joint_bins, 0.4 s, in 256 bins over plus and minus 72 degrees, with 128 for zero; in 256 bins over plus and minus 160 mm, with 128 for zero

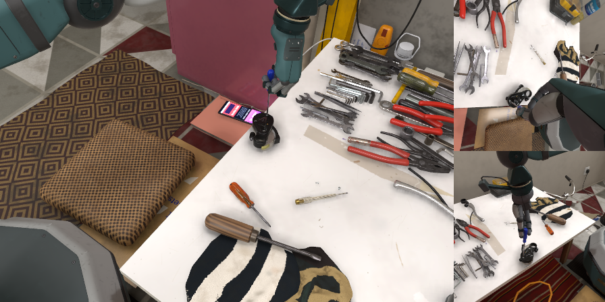R joints 25 72 34 87 103, 667 -250 546, 21 55 -81, -61 -58 -55, 0, tips 28 42 123, 18 60 107, 4 48 120. Torso joints 286. Camera 80 -556 1086, 53 37 -76, 58 -82 0

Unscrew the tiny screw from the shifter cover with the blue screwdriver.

128 129 128 128 128 0 128 128 128 128 128 128 128 128 128 128
